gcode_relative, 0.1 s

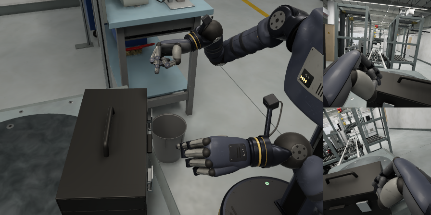R 528 -212 248, 60 59 -54, 77 -61 20, 0, tips 21 44 80, 17 48 125, 6 44 74, -10 40 66, -22 38 60. L 584 129 278, 63 -62 -48, -76 -34 -56, 0, tips 22 -44 80, 17 -48 124, 6 -44 74, -10 -40 66, -22 -38 60. Camera 758 515 754, -24 -72 -65, -95 32 0

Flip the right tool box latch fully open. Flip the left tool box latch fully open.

T1 G91 G1 X5.8 Y13.8 Z-10.0 A-3.6 B-1.4 C-1.0 S0.0
T2 G91 G1 X6.7 Y-6.6 Z-11.9 A2.6 B-1.0 C-1.7 S0.0
